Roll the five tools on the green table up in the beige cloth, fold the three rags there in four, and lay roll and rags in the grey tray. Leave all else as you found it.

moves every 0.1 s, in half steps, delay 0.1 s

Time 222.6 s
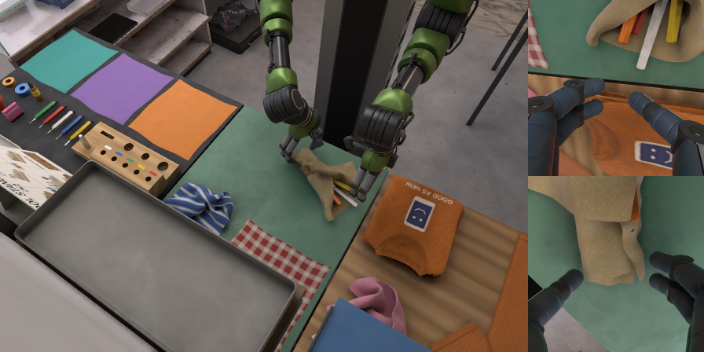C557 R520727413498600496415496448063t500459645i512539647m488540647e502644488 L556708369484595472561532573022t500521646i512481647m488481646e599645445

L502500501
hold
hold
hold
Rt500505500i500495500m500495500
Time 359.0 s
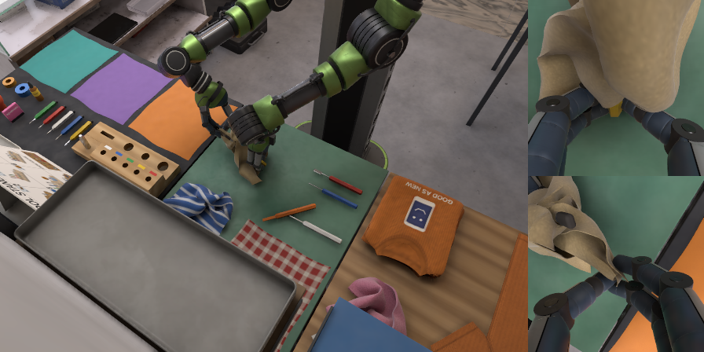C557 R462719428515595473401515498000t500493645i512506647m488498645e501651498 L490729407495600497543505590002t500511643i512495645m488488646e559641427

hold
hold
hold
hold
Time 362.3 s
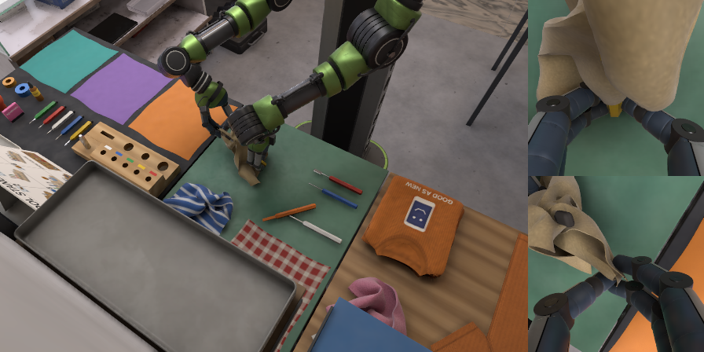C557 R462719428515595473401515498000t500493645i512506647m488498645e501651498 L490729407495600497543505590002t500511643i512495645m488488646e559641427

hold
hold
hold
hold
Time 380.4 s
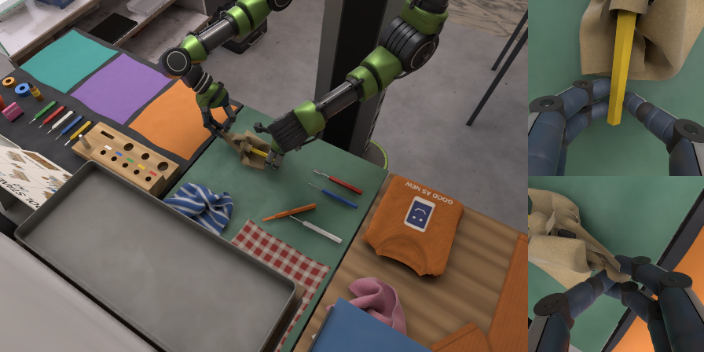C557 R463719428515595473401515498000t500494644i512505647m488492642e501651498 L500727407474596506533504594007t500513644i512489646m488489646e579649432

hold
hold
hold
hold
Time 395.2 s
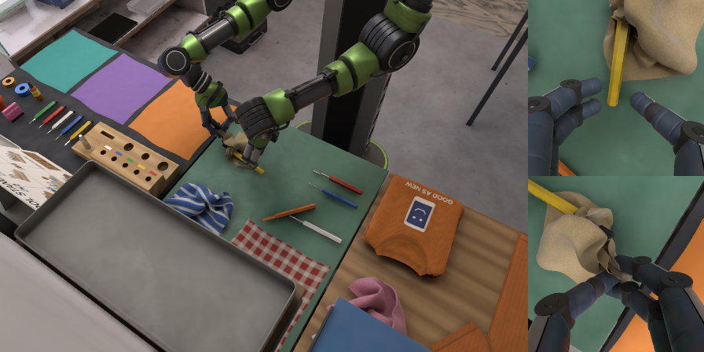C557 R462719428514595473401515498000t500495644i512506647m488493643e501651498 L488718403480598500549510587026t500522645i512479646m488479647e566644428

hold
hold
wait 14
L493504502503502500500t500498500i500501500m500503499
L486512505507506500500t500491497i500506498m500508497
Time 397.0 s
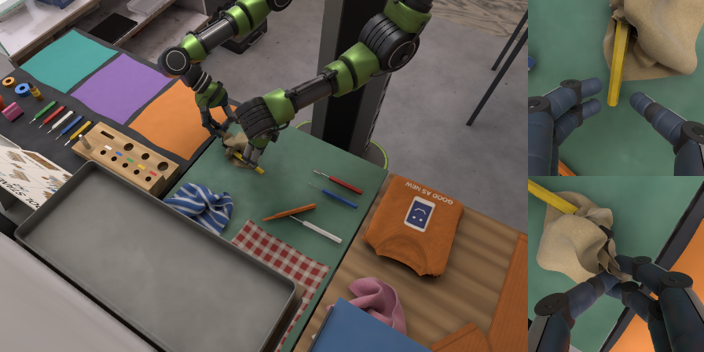C557 R462719428514595473401515498000t500495644i512506647m488493643e501651498 L488718404480598500549510587026t500522645i512479646m488479647e566644428

L481516505509508502500t500497499i500503500m500504499
L482518507510508503500t500491497i500508498m500508498
L485516506510508503500t500504502i500499501m500497501
L489516504510508503500t500504502i500498501
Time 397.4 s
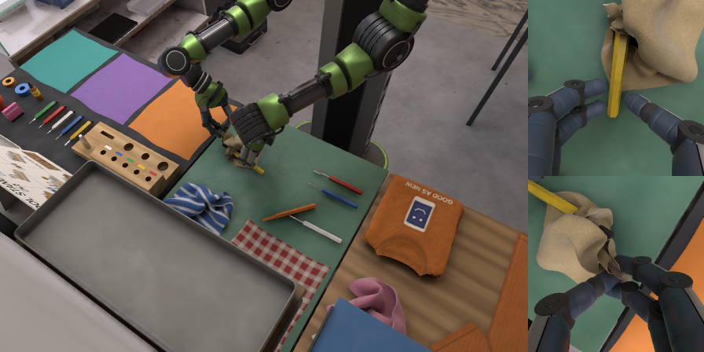C557 R462719428514595473401515498000t500495644i512506647m488493643e501651498 L485721404479598506553506585013t500515643i512484645m488486645e560641425

L492514504509506502500
L495514504
L496514505503500500500
L498512503503500500500
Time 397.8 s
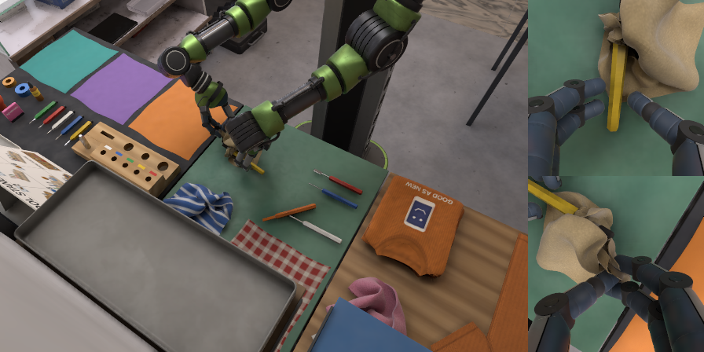C557 R462719428514595473401515498000t500495644i512506647m488493643e501651498 L483724405479597511555503583021t500520645i512482646m488482646e556638422

L498512503504500498500
L500512503
L502508501
hold
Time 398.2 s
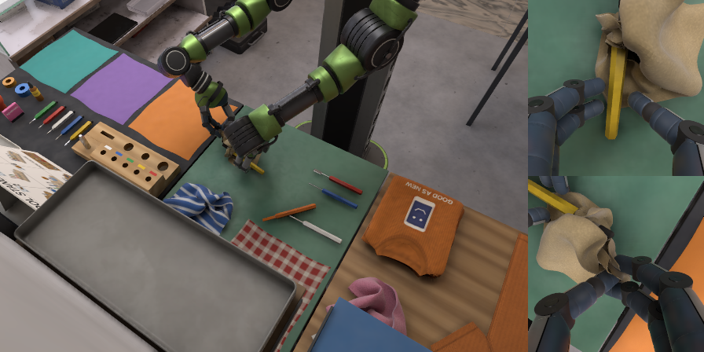C557 R462719428514595473401515498000t500495644i512506647m488493643e501651498 L482726406480597513555500583021t500520646i512481646m488481646e554636421

hold
hold
hold
hold
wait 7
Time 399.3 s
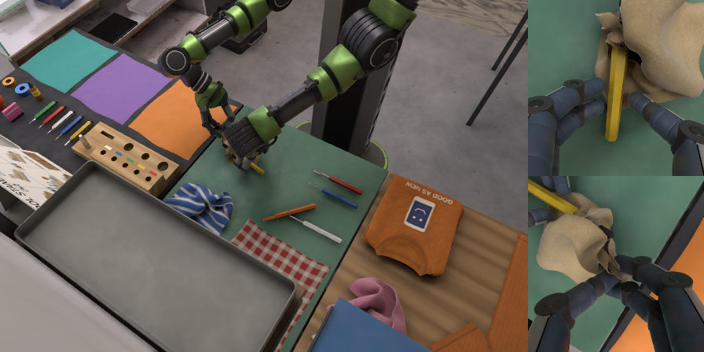C557 R462719428514595473401515498000t500495644i512506647m488493643e501651498 L482726406480597513555500583021t500520646i512481647m488481646e553636421

Lt500496500i500504500m500503500
Lt500495500i500505500m500504500
Lt500495500
Lt500495500i500505500m500504500
Lt500495500i500505500m500504500
Lt500499500i500501500
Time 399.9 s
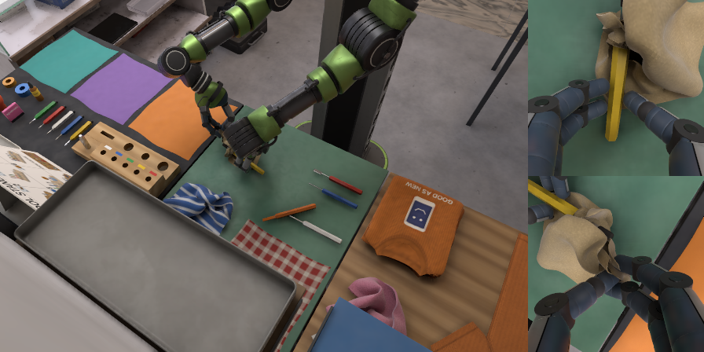C557 R462719428514595473401515498000t500495644i512506647m488493643e501651498 L482726406480597513555500583012t500515646i512486647m488485646e553636421

Lt500493497i500505498m500504499
Lt500481490i500515493m500513494
Lt500470482i500524488m500522489
Lt500468479i500527485m500526486
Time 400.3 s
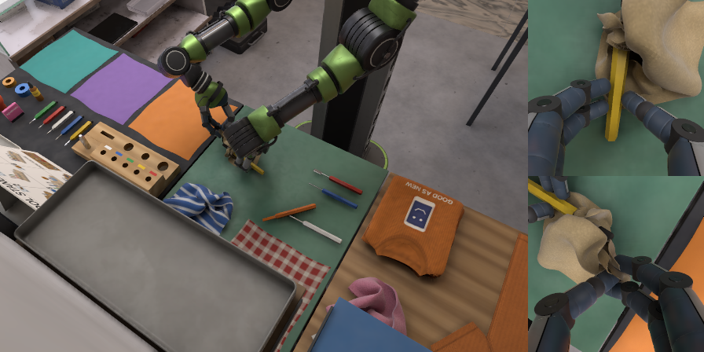C557 R462719428514595473401515498000t500495644i512506647m488493643e501651498 L482726406480597513555500583008t500512645i512487647m488487646e553636421

Lt500470481
Lt500471482
Li500527486
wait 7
L511494508497498498500
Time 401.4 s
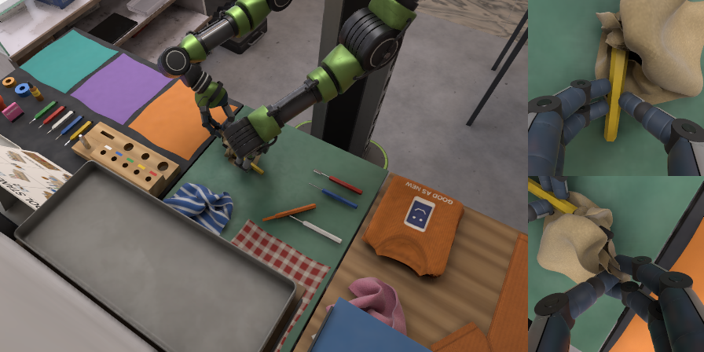C557 R462719428514595473401515498000t500495644i512506647m488493643e501651498 L482726406480597513555500583006t500511643i512487646m488487646e553636421

L519488515492496497500
L527486521488494496500
L527484521486494495500t500472483i500528485m500526486
L528486519486494495500
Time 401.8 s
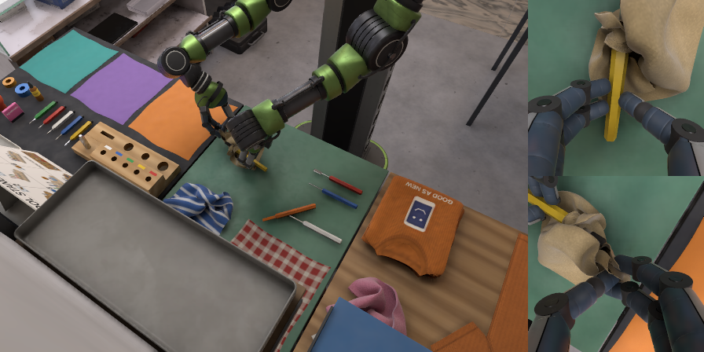C557 R462719428515595473401515498000t500495644i512506647m488493643e501651498 L486725408482598507553504585006t500511644i512487646m488487646e560641426

L528488516489494494500
L529492515492494494500
L529492512494494495500
hold
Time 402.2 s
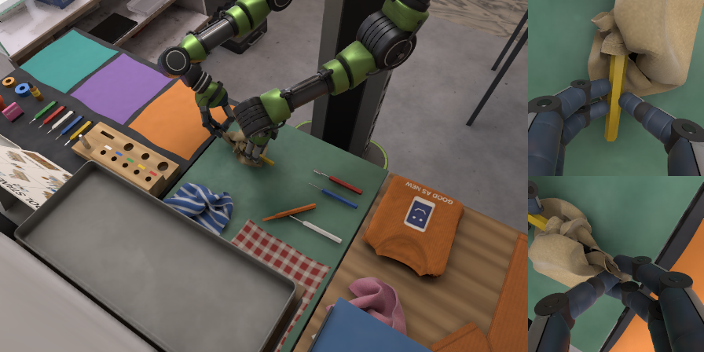C557 R462719428515595473401515498000t500495644i512506647m488493643e501651498 L490723411485599501550507586006t500511644i512487646m488487646e566644430

L514496505
hold
hold
hold
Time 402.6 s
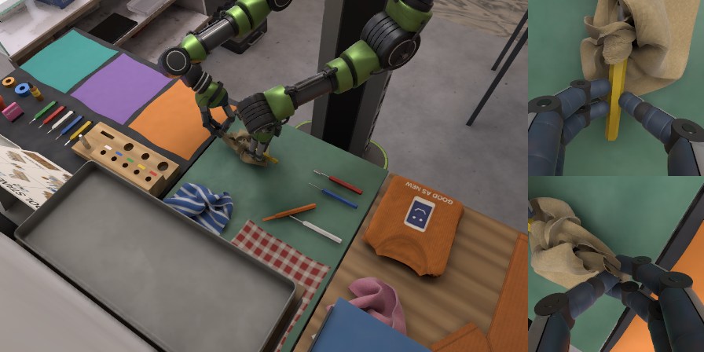C557 R462719428515595473401515498000t500495644i512506647m488493643e501651498 L492722411485599500549507587006t500511644i512487646m488487646e568645431

hold
hold
Lt500472484
hold
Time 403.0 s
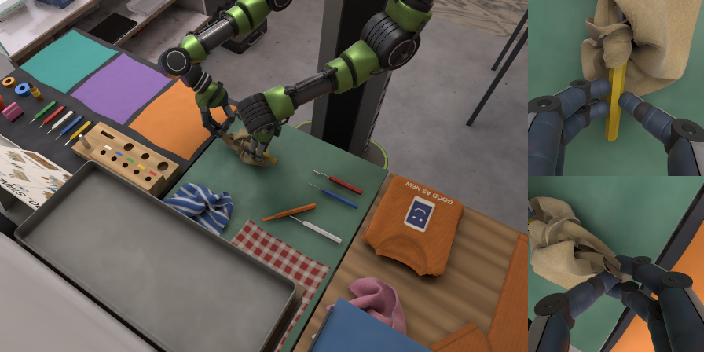C557 R462719428515595473401515498000t500495644i512506647m488493643e501651498 L492722411485599500549507587006t500511644i512487646m488487646e568645431

hold
hold
hold
L504500498
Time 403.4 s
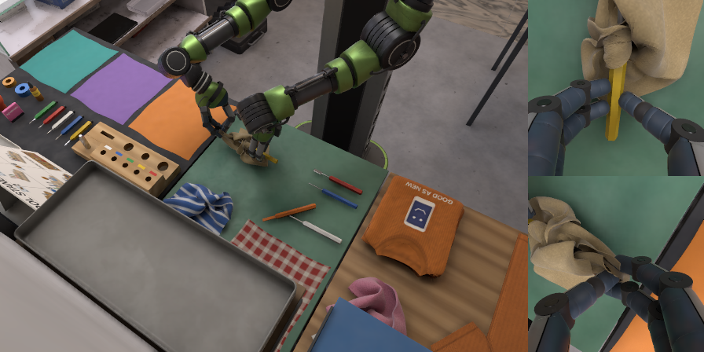C557 R462719428515595473401515498000t500495644i512506647m488493643e501651498 L492722411485599500549507587006t500511644i512487646m488487646e568645431

L508500496
L512502494
L516502492m500527485
L518502493
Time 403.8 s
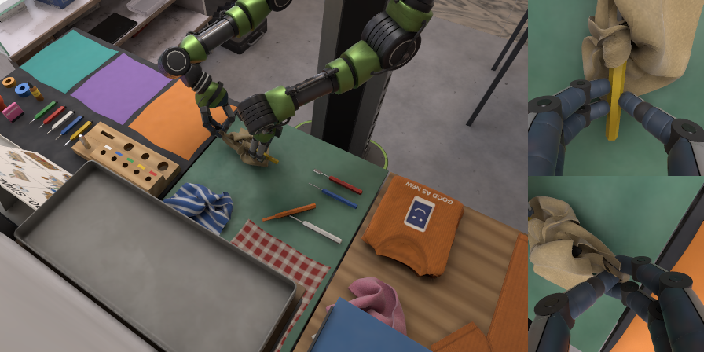C557 R463719428515595473401515498000t500495644i512505647m488493643e501651498 L492723410485599500549507587006t500511644i512487646m488487646e568645431

L519502492
L520504493
L522504491t500473485i500528484m500526485
L516502492t500483488i500515492m500514493
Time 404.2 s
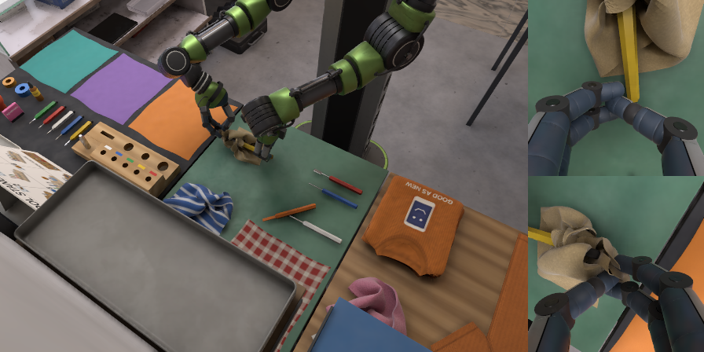C557 R462719428515595473401515498000t500495644i512506647m488493643e501651498 L495723409486599500549507587000t500499638i512499641m488498641e570646431

L513500492t500510507i500494505m500493506
L511500496t500508507i500495505m500494506
Li500497504m500497504
Lt500502504i500500502m500501502
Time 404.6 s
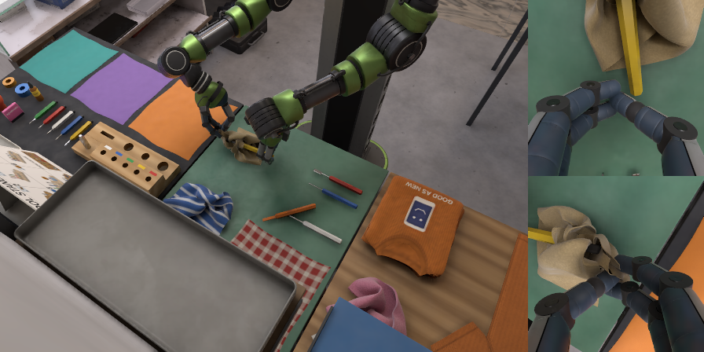C557 R462719428514595473401515498000t500495644i512506647m488493643e501651498 L497723408486599500549507587000t500505644i512494646m488493646e571646431

Lt500490495i500509496m500510496
R501502498502500501500 L500498503500496500500t500491495i500507496m500507496
R498510493503500502500 L500494507500488503500t500502497i500498498m500497498
R496516489505500504500 L497492510499482504500t500514501i500487501m500487501
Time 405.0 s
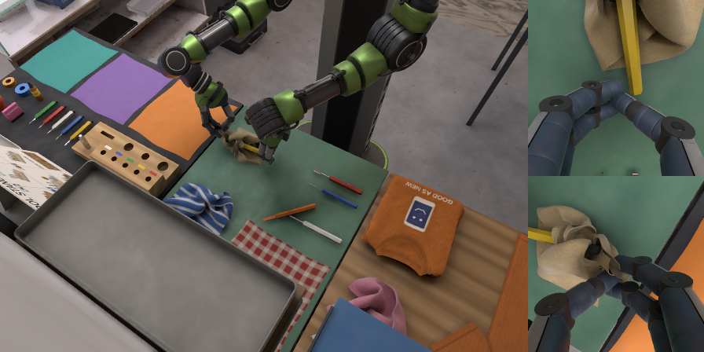C557 R462719428514595473401514498000t500495644i512506647m488493643e501651498 L497723408486599500548507587000t500503644i512496645m488496645e571646431

R492520487505500506500 L498490513499480504500t500517502i500484501m500484501
R494522485505502506500 L496490512499478504500m500487502
R495522486505502506500 L498490513499478504500
R495522486506502505500 L498490513499478504500
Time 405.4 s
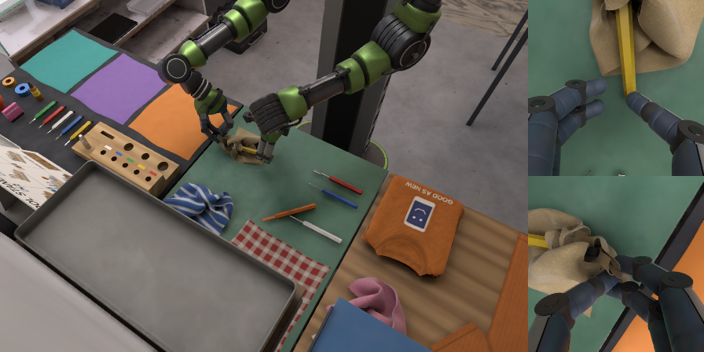C557 R461723425511596476401511499000t500495644i512506647m488493643e499651496 L496722410484599497537509593020t500519645i512482646m488482646e574647433

R494520488506500505500 L496490515499478504500
R493516490 L496490512499482504500
hold
R501502498
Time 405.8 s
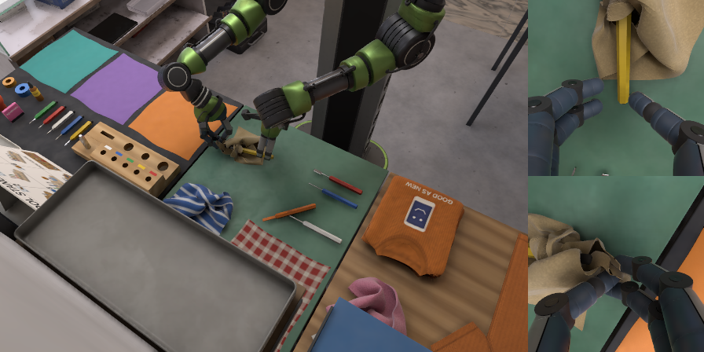C557 R459727423509597479400509500000t500495644i512506647m488493643e496651493 L495720412482598495525510596023t500521645i512480646m488480647e578649435

hold
hold
hold
hold
R503498500
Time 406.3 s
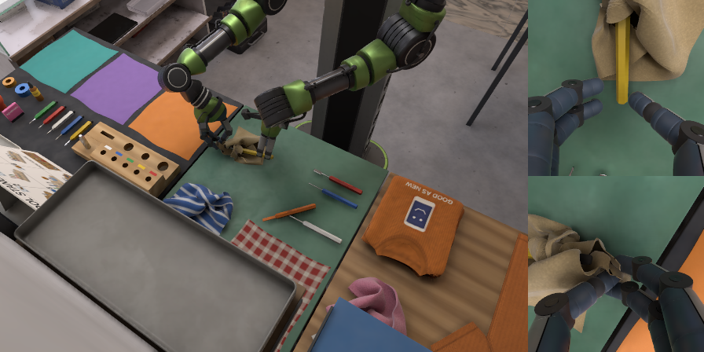C557 R459727423509597479400509500000t500495644i512506647m488493643e497651493 L495720412482598495524510596023t500521645i512480646m488480647e578649435

hold
hold
hold
hold
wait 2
